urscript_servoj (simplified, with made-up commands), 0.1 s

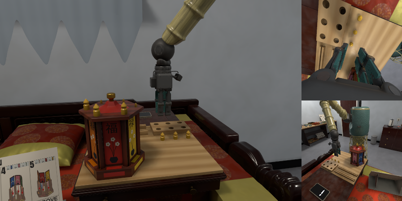R joints 130 22 18 101 -45 -41 -34, 756 -243 370, -1 0 -100, -92 39 1, 33. Torso joints 666. Base. Camera 166 191 599, 82 -52 -25, -54 -84 -1
servoj([2.2687, 0.3775, 0.3142, 1.7711, -0.7849, -0.7089, -0.6000])
rq_move(181)
set_torso([0.666])
set_base([0.000, 0.000, 0.0000])

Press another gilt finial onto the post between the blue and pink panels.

servoj([2.1965, 0.3573, 0.2973, 1.7554, -0.8179, -0.6370, -0.5665])
set_torso([0.667])
set_base([0.000, 0.000, -0.0004])
